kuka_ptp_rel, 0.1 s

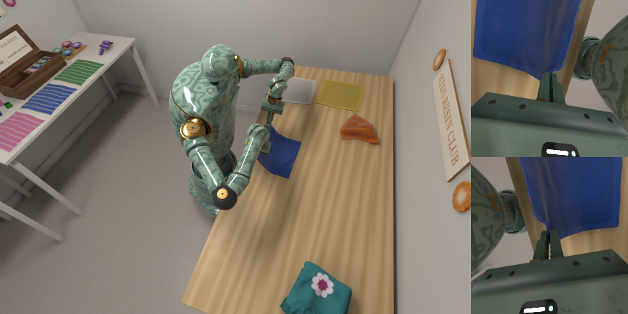R joints 91 48 -73 137 -115 103 147, 347 -116 913, -12 28 -95, 99 1 -12, 6. L joints 86 42 -68 136 129 -110 40, 345 96 910, -11 -27 -96, -99 -2 12, 3. Torso joints 220. Base. Camera 588 -836 1894, -27 54 -80, 93 34 -8

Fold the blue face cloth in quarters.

R: PTP_REL {A1 0.18, A2 -0.68, A3 -0.22, A4 0.36, A5 0.58, A6 1.08, A7 0.71}
R: GRIP(7.3)
L: PTP_REL {A1 0.88, A2 -0.53, A3 -0.97, A4 0.31, A5 1.41, A6 -0.10, A7 1.32}
L: GRIP(0.4)
